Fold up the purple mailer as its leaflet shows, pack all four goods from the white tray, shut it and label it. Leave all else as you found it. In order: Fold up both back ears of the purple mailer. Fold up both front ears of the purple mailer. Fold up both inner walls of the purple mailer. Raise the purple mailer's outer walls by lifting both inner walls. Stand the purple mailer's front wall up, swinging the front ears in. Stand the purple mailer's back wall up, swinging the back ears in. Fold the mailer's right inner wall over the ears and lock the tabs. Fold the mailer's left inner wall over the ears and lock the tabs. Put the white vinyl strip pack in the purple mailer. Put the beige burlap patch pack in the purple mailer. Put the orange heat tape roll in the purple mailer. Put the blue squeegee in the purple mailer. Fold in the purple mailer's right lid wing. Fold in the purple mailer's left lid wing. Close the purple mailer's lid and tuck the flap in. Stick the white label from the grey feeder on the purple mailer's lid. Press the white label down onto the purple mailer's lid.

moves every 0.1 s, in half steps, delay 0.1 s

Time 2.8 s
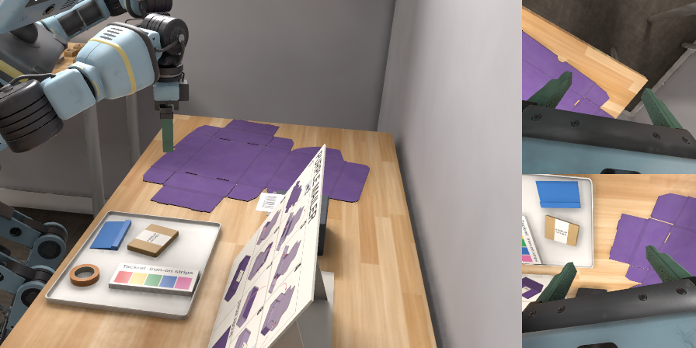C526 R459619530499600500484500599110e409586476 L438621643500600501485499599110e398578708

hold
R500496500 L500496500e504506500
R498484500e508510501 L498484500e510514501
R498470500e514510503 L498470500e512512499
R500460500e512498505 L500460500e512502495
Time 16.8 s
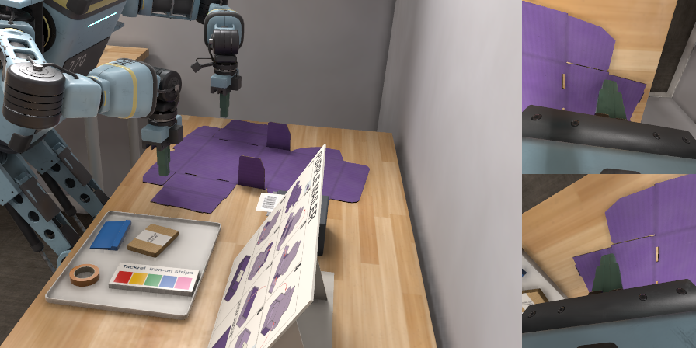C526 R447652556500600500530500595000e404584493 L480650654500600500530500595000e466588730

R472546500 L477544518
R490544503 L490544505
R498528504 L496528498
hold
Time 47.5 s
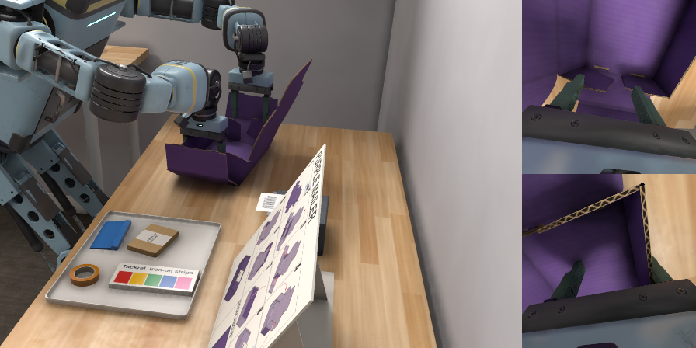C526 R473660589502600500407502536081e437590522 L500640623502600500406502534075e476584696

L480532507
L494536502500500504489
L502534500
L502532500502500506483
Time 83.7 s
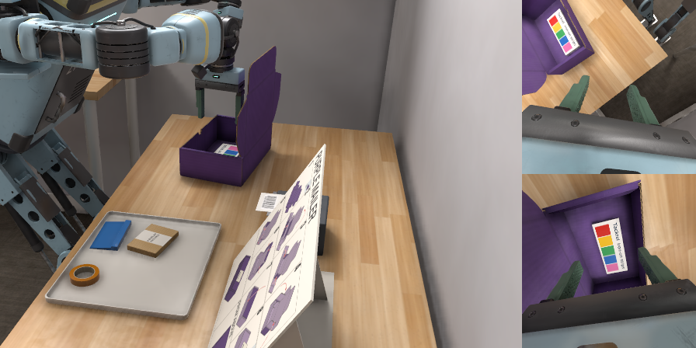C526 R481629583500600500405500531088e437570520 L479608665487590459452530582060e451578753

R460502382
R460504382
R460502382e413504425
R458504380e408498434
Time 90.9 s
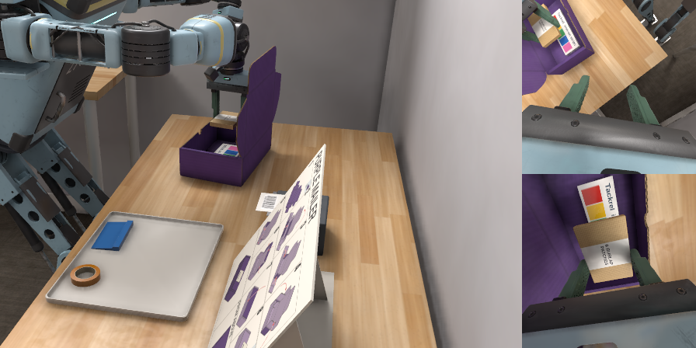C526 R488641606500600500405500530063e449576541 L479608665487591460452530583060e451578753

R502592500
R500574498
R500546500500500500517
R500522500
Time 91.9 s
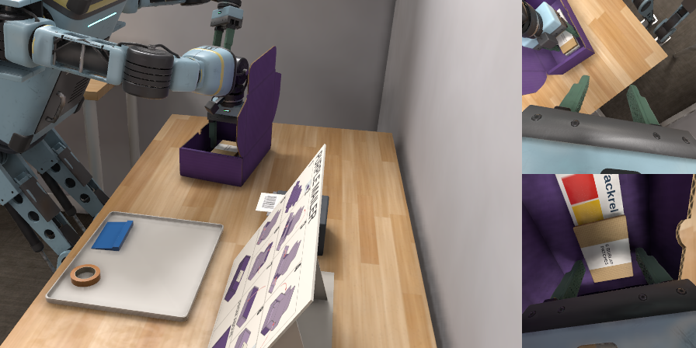C526 R488657606500600500405500530080e448585543 L479608665487591460452530583060e451578753

R500410500e501444492
R500392500e499440490
R496404496500500500496e497450490
R495424486
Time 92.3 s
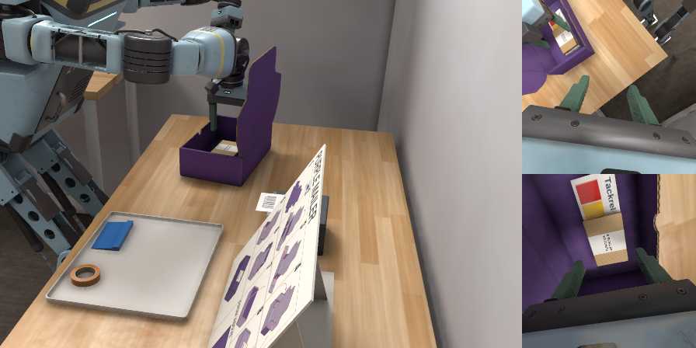C526 R488639606500600500405500530080e448574540 L479608665487591460452530583060e451578753

R490446471
R480472443
R473486420
R465498396e450496411
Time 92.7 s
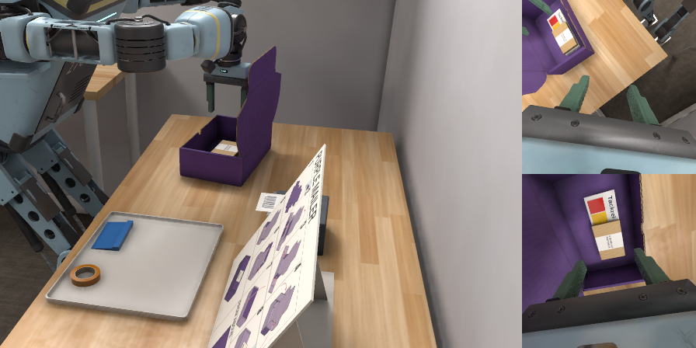C526 R485629597500600500405500530076e443570529 L479608665487590459452530582060e451578753

R462502384e438494406
R460504380
R460502380
R458502378
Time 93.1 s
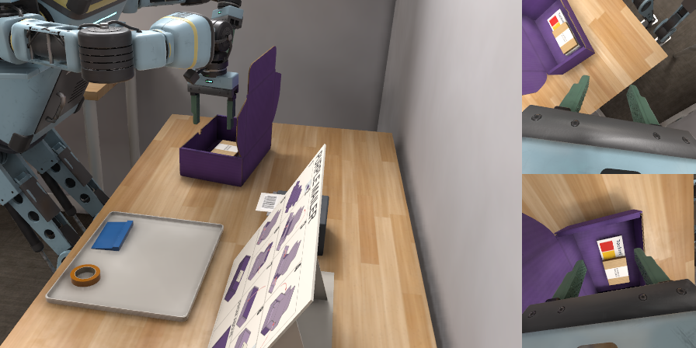C526 R477629572500600501405500530076e428570509 L479608665487590459452530582060e451578753

R460502378e411502428
R458504378e406498436
R458502380
R456502381
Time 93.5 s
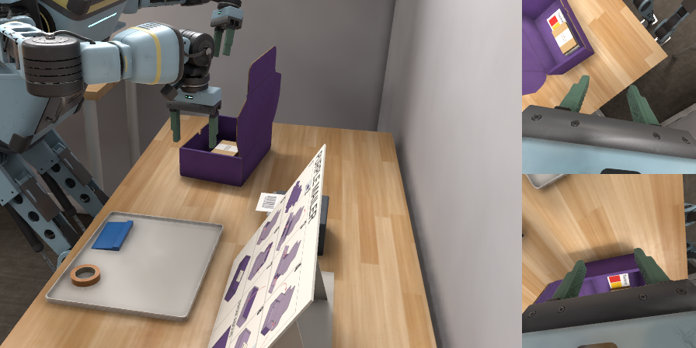C526 R468630546500600501405500530076e407571494 L479607665487590459452530582060e450577753

R452508381
R450504383
R446506385
R444506385
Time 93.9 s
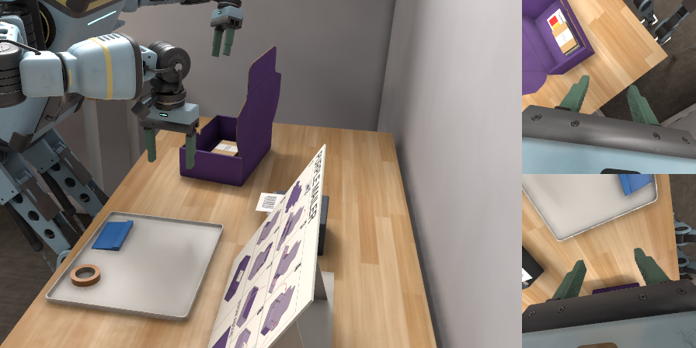C526 R458631521500600501405500530076e386573487 L479608665487590459452530582060e450578753

R443508387
R441508388
R441508388
R441508388
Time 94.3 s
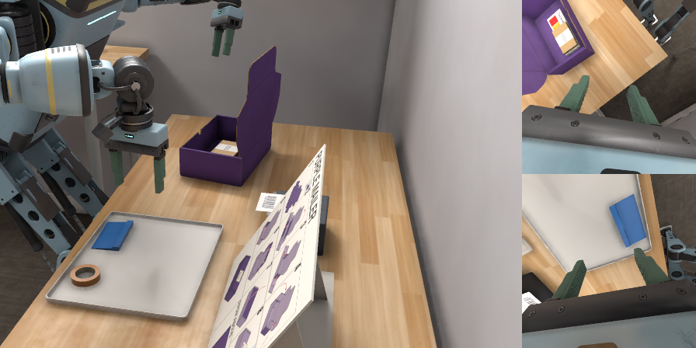C526 R445632496500600501405500530076e367575485 L479608665487590459452530582060e450578753

R441506390e442508504
R441506390e450508505
R443508395e462506504
R466504434e480502503
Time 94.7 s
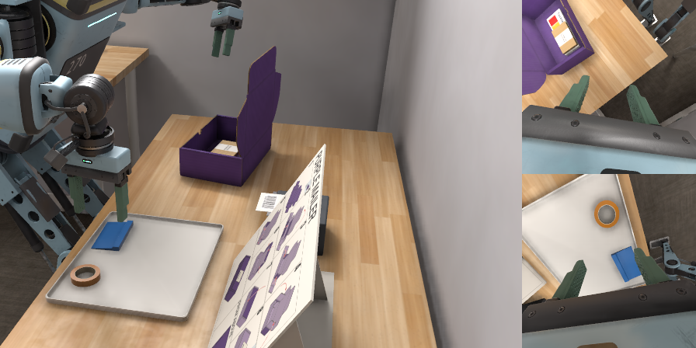C526 R432634472500600501405500530076e356576486 L479608665487591459452530583060e451579753

R487502479e494502500
hold
hold
hold
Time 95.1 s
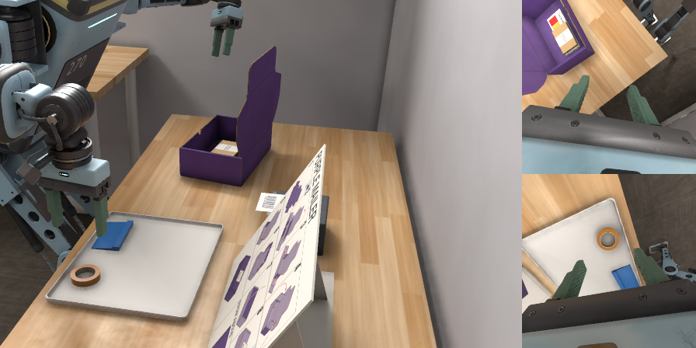C526 R429634467500600500405500530076e355576487 L479608665487591460452530583060e451579753

hold
R502502500
hold
R502500502
hold
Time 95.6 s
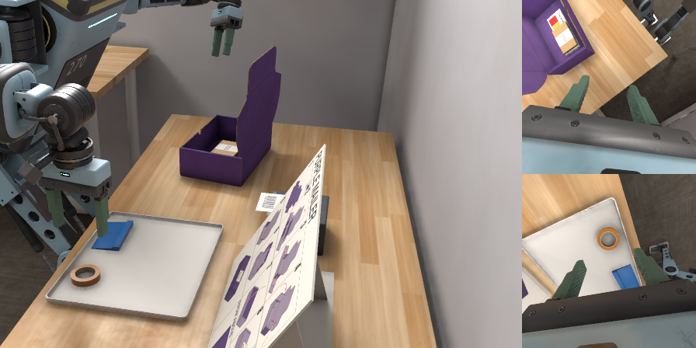C526 R429634467500600500405500530076e355576487 L479608665487591460452530583060e451579753

R500500500
hold
R500504500500514500500
R502514500500538500500
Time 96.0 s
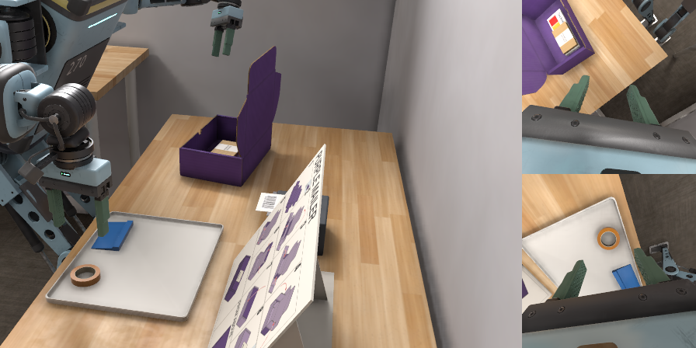C526 R430635467500600500406500534076e355576487 L479608665487591460452530583060e451579753

R502520500500556500500
R502522498500562500500
R502522498500562500500
R502522498500560500500
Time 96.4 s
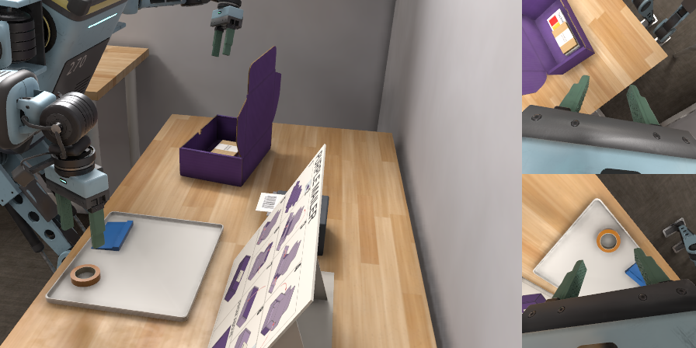C526 R430639467500600500429500571076e356576486 L479608665487591460452530583060e451579753

R502522500500560500500
R502522500500560500500
R504534498500556500500
R502556498500544500500
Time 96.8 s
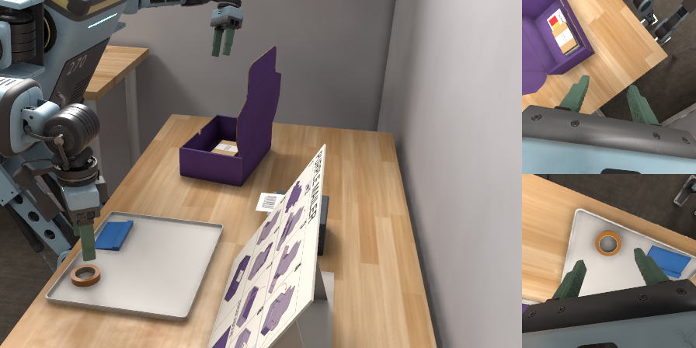C526 R430645466500600500466500594076e358577486 L479608665487591460452530583060e451579753

R502564500500528500500
R500554500500512500500
R500542500
R500532500
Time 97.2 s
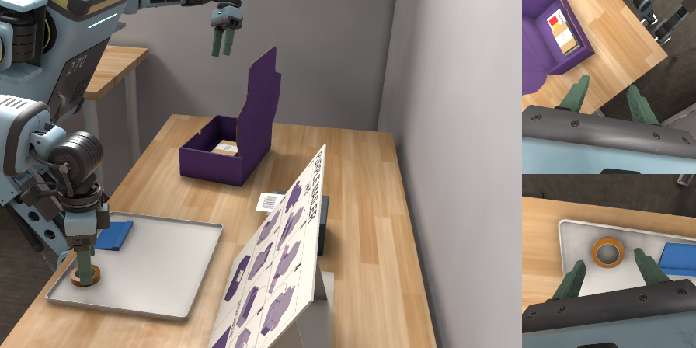C526 R430657466499600500479500598076e360578486 L479608665487591460452530583060e451579753

R500522500500500500495
R500510500
R500502500500500500495
R500500500500500498495
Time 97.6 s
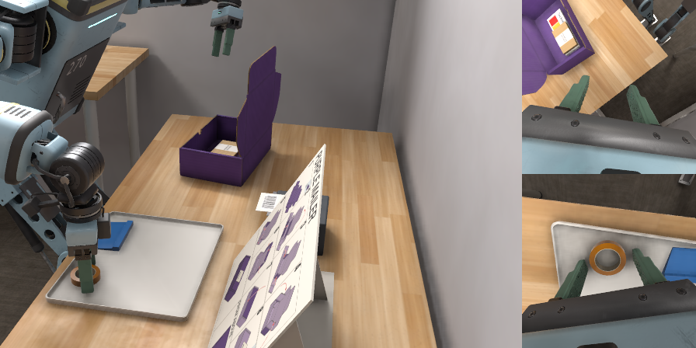C526 R430660466499600500479500598070e361578486 L479608665487591460452530583060e451579753

hold
R500500500500500500495
hold
R500500500500500500495
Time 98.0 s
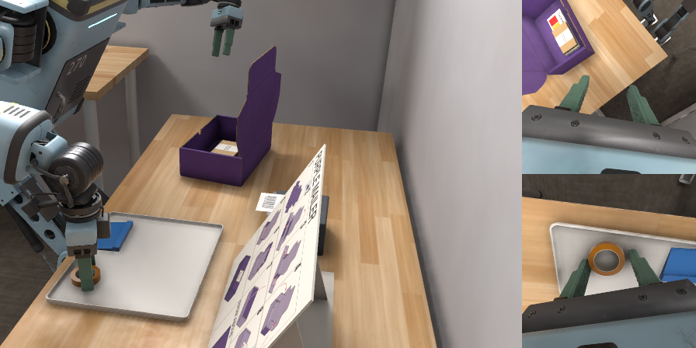C526 R430660466500600500479500598061e361578486 L479608665487591460452530583060e451579753

hold
R500500500500500500495
hold
R500500500500500500495
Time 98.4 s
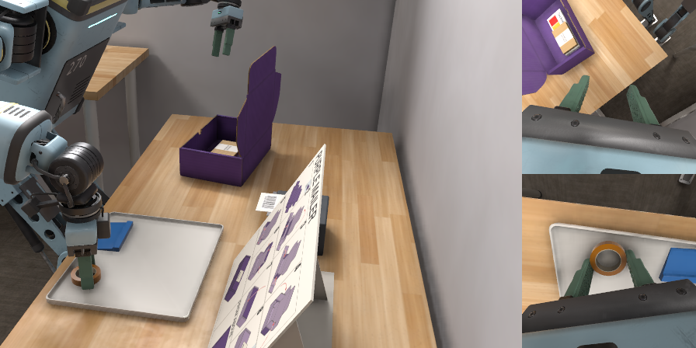C526 R430660466500600500479500598051e361578486 L479608665487591460452530583060e451579753

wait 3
R500500500500500500495
hold
hold
R500454500
R500408500
R498390500
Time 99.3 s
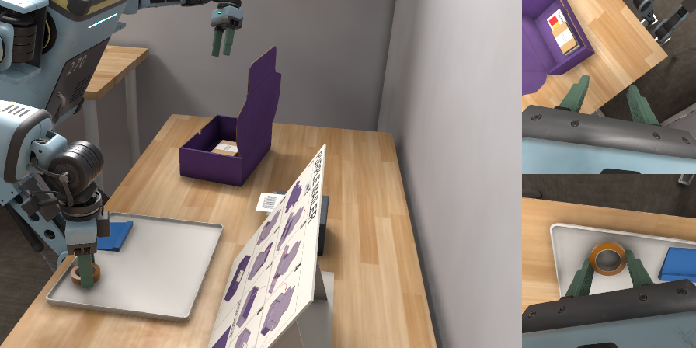C526 R431653466500600500479500598050e358577486 L479608665487591460452530583060e451579753

R500396504
R505412512500494502500
R512434525500488502500
R525460546500478500500
